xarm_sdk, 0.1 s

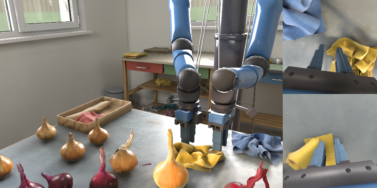R 550 86 19, 0 1 -100, -100 9 0, 24. L 531 193 28, 0 0 -100, 100 -4 0, 31. Base. Camera 1262 435 452, -75 -58 -31, -60 80 -3
right.set_servo_cartesian([549.5, 85.8, 18.9, 179.7, 0.4, -95.1])
right.set_gripper_position(221)
left.set_servo_cartesian([530.7, 193.2, 28.0, -180.0, -0.2, 87.5])
left.set_gripper_position(280)
base.move(0.0, 0.0, 0.0)

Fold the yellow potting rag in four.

right.set_servo_cartesian([553.7, 86.1, 17.6, 179.8, 0.4, -95.1])
left.set_servo_cartesian([530.8, 193.3, 21.6, -180.1, -0.2, 87.5])
base.move(0.0, 0.2, 0.0)
